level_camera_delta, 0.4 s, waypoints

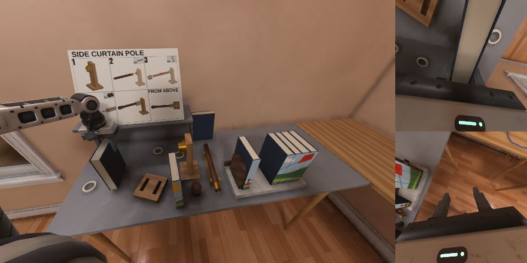R 487 253 24, 35 87 36, 72 0 -70, 54. L -372 411 421, 0 100 0, -99 0 -15, 35. Base. Head 24 37. Camera 1358, 0 60 80, 100 0 0

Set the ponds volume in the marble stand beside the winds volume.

R501500499500500500500 L567413488500549500465 B500500500
